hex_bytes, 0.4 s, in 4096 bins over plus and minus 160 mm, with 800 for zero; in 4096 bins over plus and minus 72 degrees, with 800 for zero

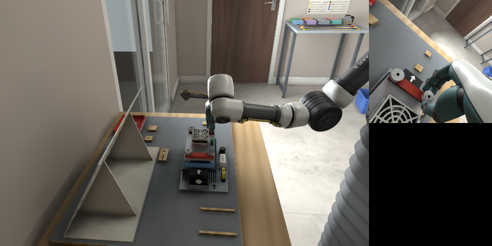R 83 512 810, 0 100 0, 2 0 100, 15, tips 14 30 124, 24 60 125, 6 61 125, -10 43 56, -22 42 51. Base. Camera 1466, -1 52 85, 100 2 0

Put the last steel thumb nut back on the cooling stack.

7FB8018107FF8007D5CD67E072783481388E8287F8876824800800800800800800800800800
